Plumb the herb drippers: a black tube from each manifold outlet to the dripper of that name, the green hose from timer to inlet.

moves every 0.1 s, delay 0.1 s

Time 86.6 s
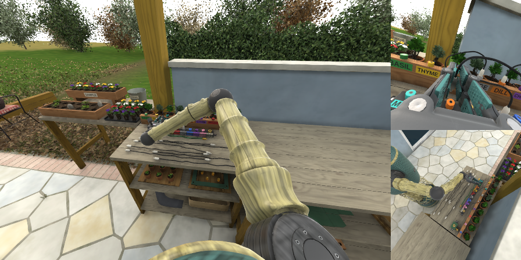C535 R436622463514499599599500486012e529558394 E464535

hold
hold
R505514498
R509528497
R507525501500500500500
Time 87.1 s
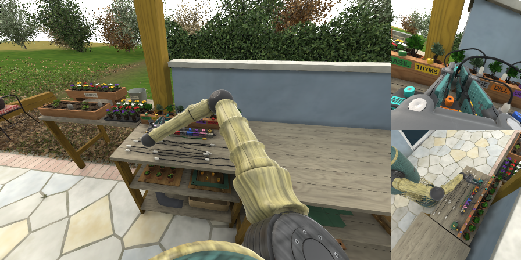C535 R438626463514500599599500486012e529559394 E464535

R503512506
R502505505
R503503503
R501503503
R498504503
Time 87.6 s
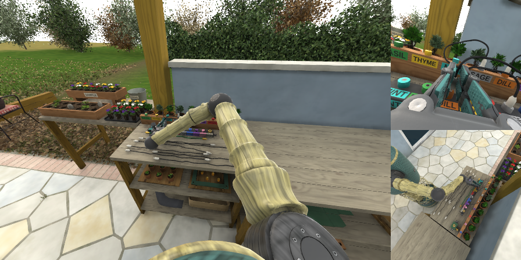C535 R440631465514500599599500486012e529563395 E464535

R498508501
R500513500
R502516500498500500500
R501519500
R501520499500500499500
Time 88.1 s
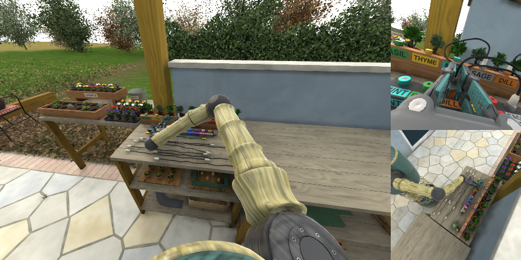C535 R439633466515498599599501485012e527566396 E464535

R501519499501500499500
R501516501495500499500
R501512503489500500500
R501506502493500500500
R501501500499500499500
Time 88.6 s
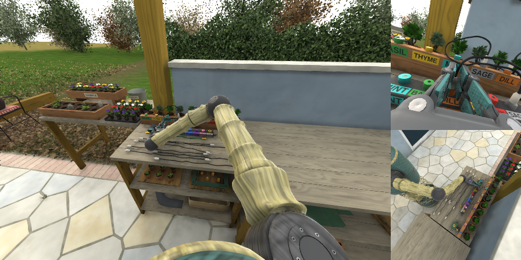C535 R439634466515501599599501485012e528566395 E464535

R501499500501500499500
hold
hold
R501498500
R501497500
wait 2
R501497500500500500513
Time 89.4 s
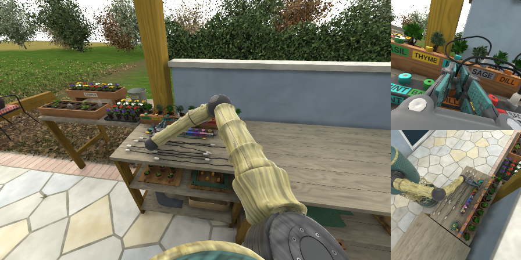C535 R439634465514500599599500486012e529565394 E464535

hold
hold
hold
R498498490500499499531
R495494472499498499500
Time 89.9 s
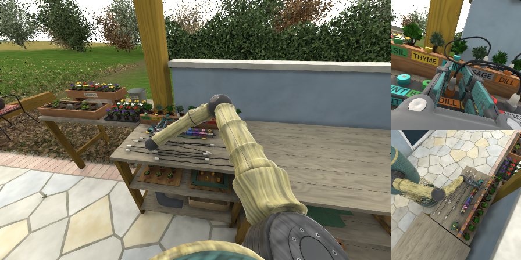C535 R439634464514500599599500486029e529564394 E464535

R494489465498494498500
R495484472496489496500
R498482479494485494500
R500481481493484494500
R503483481493484494500
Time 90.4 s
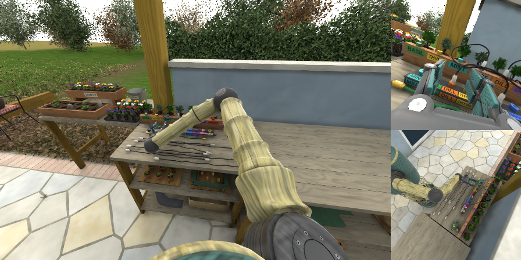C535 R437627450495508600600493505056e541553393 E464535

R510486482494484493500
R517490485494484493500
R523495489494483493500
R526500492494483492500
R527502493494484492500
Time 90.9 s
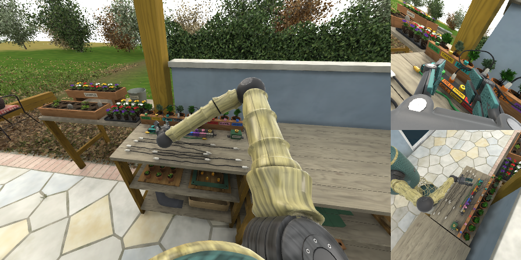C535 R444621442470520593593483533056e562545390 E464535

R528502493494484491500
R529502492494484491500e552493480
R530503492495485491500
R530503493495485490500
R530503493495486490500
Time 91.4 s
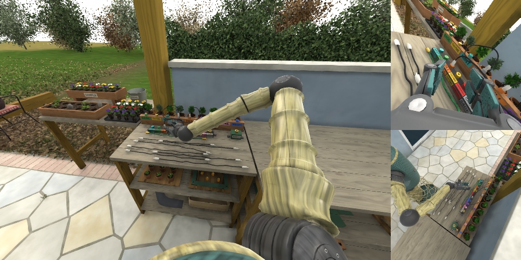C535 R461623437448538576573473563056e597541377 E464535

R529502493495487491500e538494477
R527502493495488491500
R527502493496489491500
R527502493496490490500
R531503492496490489500
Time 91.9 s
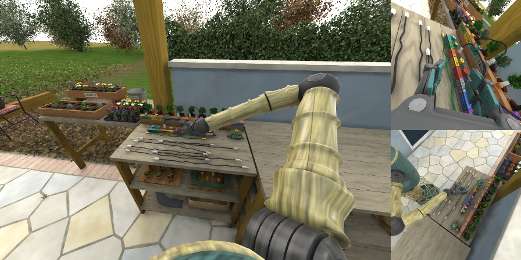C535 R477625433439553559550469581056e611532365 E464535

R536503492496489488500
R541503491495489486500
R545503491494490484500
R547503491494492483500
R549503490494493483500
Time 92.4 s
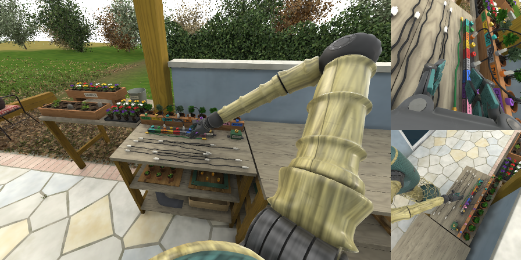C535 R496627428442570542527467591056e603506354 E464535

R552504489493495483500
R554505489493497482500
R547504490493499484500
R535502493494500487500
R529502495495501489500
